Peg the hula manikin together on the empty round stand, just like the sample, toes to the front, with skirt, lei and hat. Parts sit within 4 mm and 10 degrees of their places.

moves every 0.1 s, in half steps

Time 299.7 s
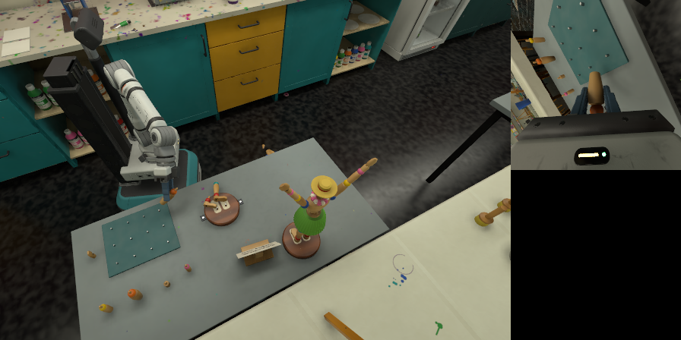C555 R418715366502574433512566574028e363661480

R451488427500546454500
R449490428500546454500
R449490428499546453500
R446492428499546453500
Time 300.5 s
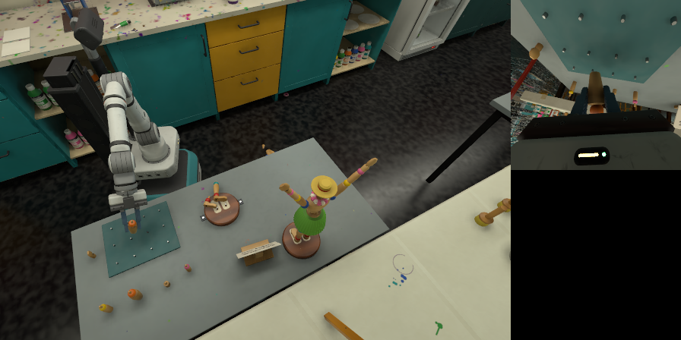C555 R395713334508571430590525536028e362664464

R444518438498540458500
R456524453500530467500
R468526469500520477500
R483516485
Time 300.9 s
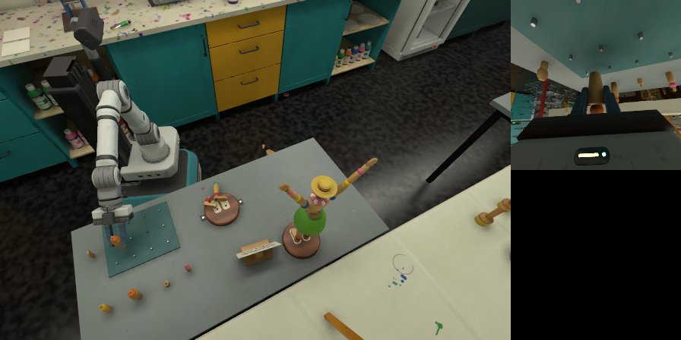C555 R385718324509569428599501514028e361667457

R495506497499502498500
hold
hold
R500514500
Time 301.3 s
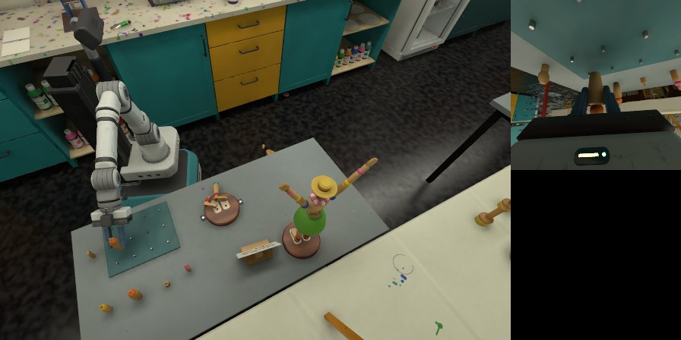C555 R384719323509568427599500513028e361667456

R500528500
R500530500
R498520501
R498514501
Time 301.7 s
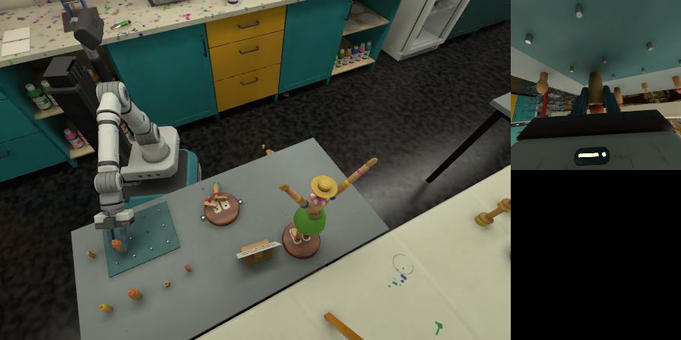C555 R384724323509568427599501513028e361667455

R500508500
R500504500
R501502502
hold
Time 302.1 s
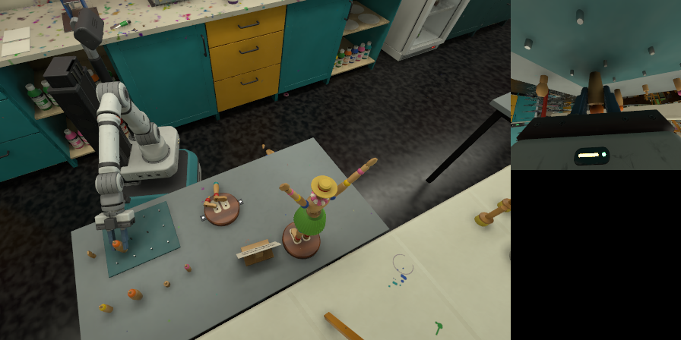C555 R384725323509568427599501513028e361667455

hold
R500502500
hold
hold
hold
R500504500
hold
hold
R500500500500500500500
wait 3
R500500500500500500528
hold
